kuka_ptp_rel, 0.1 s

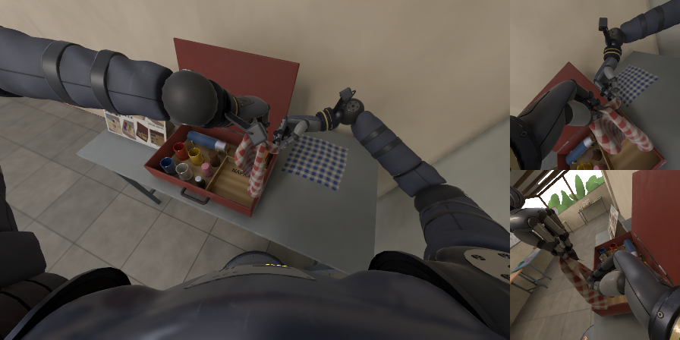R joints 39 44 -39 96 121 -70 6, 445 -92 336, -66 64 -40, 70 72 0, 0, tips 12 40 125, 21 48 125, 5 50 126, -10 42 56, -22 41 51. L joints 112 31 -102 130 59 -56 74, 425 -27 402, 13 -12 -98, -74 65 -17, 0, tips 15 -41 125, 24 -53 126, 4 -49 126, -10 -43 56, -22 -42 51. Torso joints 830. Base. Head -3 58. Camera 119 -4 727, 53 -3 -85, -5 -100 0

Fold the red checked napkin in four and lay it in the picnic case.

R: PTP_REL {A1 0.24, A2 0.25, A3 0.02, A4 0.11, A5 -0.21, A6 -0.14, A7 0.03}
L: PTP_REL {A1 -0.08, A2 -0.38, A3 0.08, A4 -0.01, A5 -0.16, A6 -0.22, A7 0.36}
